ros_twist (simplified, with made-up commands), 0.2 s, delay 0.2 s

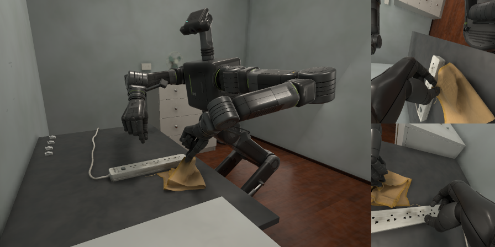R 469 249 869, -13 11 -98, 55 83 2, 10, tips 15 29 124, 15 65 125, 6 44 74, -10 40 66, -22 39 60. L 358 359 816, 46 -21 -86, 39 92 -2, 0, tips 15 -39 124, 17 -53 125, 7 -45 62, -11 -43 56, -22 -42 51. Camera 676 952 1118, -45 -85 -26, -89 46 0

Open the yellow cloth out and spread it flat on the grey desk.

right_twist: {linear: {x: -0.053, y: 0.106, z: -0.085}, angular: {x: 0.01, y: -0.05, z: 0.25}}
right_gripper: {position: 0.011}
right_thumb: {thumb_x: 0.000, thumb_y: 0.000, thumb_z: 0.000}
right_index: {index_x: 0.000, index_y: 0.000, index_z: 0.000}
right_middle: {middle_x: 0.000, middle_y: 0.000, middle_z: 0.000}
right_ring: {ring_x: 0.000, ring_y: 0.000, ring_z: 0.000}
right_little: {little_x: 0.000, little_y: 0.000, little_z: 0.000}
left_twist: {linear: {x: -0.010, y: 0.022, z: -0.004}, angular: {x: 0.00, y: 0.00, z: 0.00}}
left_gripper: {position: 0.000}
left_thumb: {thumb_x: 0.000, thumb_y: 0.000, thumb_z: 0.000}
left_index: {index_x: 0.000, index_y: 0.000, index_z: 0.000}
left_middle: {middle_x: 0.000, middle_y: 0.000, middle_z: 0.000}
left_ring: {ring_x: 0.000, ring_y: 0.000, ring_z: 0.000}
left_little: {little_x: 0.000, little_y: 0.000, little_z: 0.000}
